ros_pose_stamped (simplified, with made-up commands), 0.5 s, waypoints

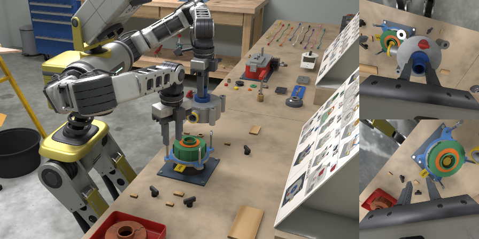R 346 -136 154, 0 0 -100, 58 81 0, 36. L 386 67 233, 0 0 -100, 10 99 0, 31. Base. Camera 666 -1103 728, -26 85 -45, 96 29 0
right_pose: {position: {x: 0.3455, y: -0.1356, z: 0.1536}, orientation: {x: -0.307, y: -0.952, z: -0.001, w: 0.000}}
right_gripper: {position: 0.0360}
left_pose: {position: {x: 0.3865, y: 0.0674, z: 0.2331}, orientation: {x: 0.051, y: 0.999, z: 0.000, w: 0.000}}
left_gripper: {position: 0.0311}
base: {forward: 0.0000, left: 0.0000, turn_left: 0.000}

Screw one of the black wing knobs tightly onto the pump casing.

right_pose: {position: {x: 0.3156, y: -0.2222, z: 0.0959}, orientation: {x: -0.307, y: -0.952, z: 0.000, w: 0.000}}
left_pose: {position: {x: 0.3758, y: -0.0343, z: 0.2347}, orientation: {x: 0.052, y: 0.999, z: -0.002, w: 0.001}}
left_gripper: {position: 0.0211}
base: {forward: -0.0002, left: 0.0000, turn_left: 0.000}
